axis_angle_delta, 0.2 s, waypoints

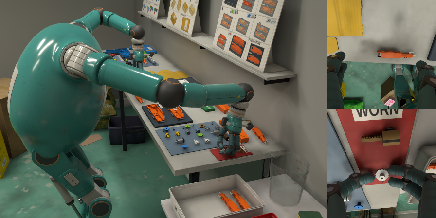R 517 -416 4, -31 -4 -95, -1 -100 5, 22, tips 0 -20 130, 12 19 131, -12 19 131. L 368 272 106, -1 0 -100, 0 -100 0, 126, tips 0 75 145, 12 -74 147, -12 -74 147. Base. Camera -22 -1415 661, 27 88 -39, 95 -30 -2

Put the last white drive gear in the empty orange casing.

right position: 0.0 0.0 0.0; rotation: -0.36 -0.93 -0.11 0.1; gripper: 1.5; thumb: 0.0 0.6 0.0; index: 0.0 -0.5 0.0; middle: 0.0 -0.5 0.0
left position: 0.0 0.0 0.0
